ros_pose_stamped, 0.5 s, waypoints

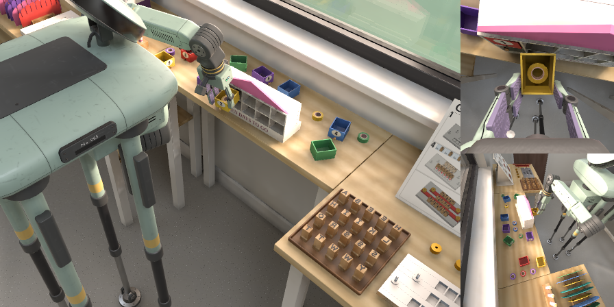R 490 -30 1007, 29 5 -96, 19 -98 1, 49. Base. Camera -265 -789 1862, 51 48 -71, 70 -71 2
pose: {position: {x: 0.4903, y: -0.0303, z: 1.0067}, orientation: {x: -0.985, y: -0.093, z: -0.147, w: 0.010}}
gripper: {position: 0.0492}
base: {forward: 0.0000, left: 0.0000, turn_left: 0.000}

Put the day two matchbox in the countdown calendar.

pose: {position: {x: 0.5076, y: -0.0299, z: 1.0041}, orientation: {x: -0.989, y: -0.074, z: -0.130, w: 0.005}}
gripper: {position: 0.0465}
base: {forward: 0.0000, left: 0.0001, turn_left: 0.000}
